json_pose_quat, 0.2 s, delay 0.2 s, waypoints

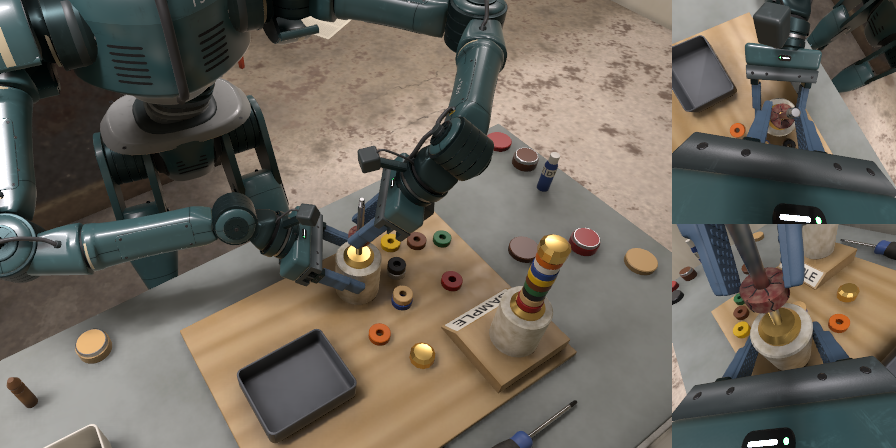R 448 167 70, 34 78 -53, 92 -40 1, 71. L 450 172 158, -31 -48 -82, -84 54 0, 33. Base. Camera 932 -81 784, -60 27 -75, 40 92 0
{"right": {"position": [0.448, 0.167, 0.070], "rotation": [0.263, -0.730, -0.482, -0.406], "gripper": 0.071}, "left": {"position": [0.450, 0.172, 0.158], "rotation": [0.261, 0.456, -0.839, 0.142], "gripper": 0.033}, "base": [0.000, 0.000, 0.000]}

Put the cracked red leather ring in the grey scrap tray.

{"right": {"position": [0.449, 0.167, 0.070], "rotation": [0.266, -0.733, -0.478, -0.404], "gripper": 0.062}, "left": {"position": [0.452, 0.169, 0.246], "gripper": 0.000}}
